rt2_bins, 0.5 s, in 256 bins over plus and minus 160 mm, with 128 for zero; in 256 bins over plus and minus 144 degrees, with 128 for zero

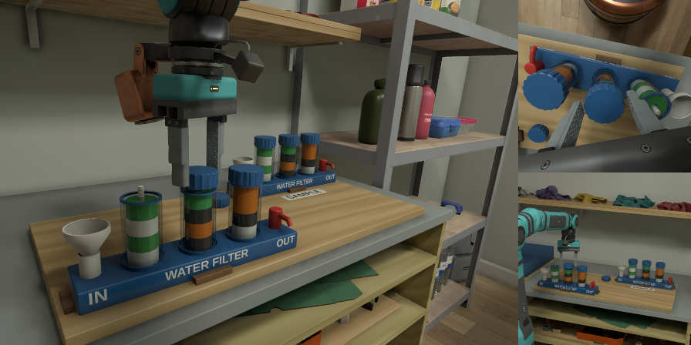R 512 -58 153, 0 -1 -100, -32 95 -1, 60. Camera 144 185 267, 70 -67 -25, -68 -73 5

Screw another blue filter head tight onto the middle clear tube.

0 127 128 128 128 128 181 116
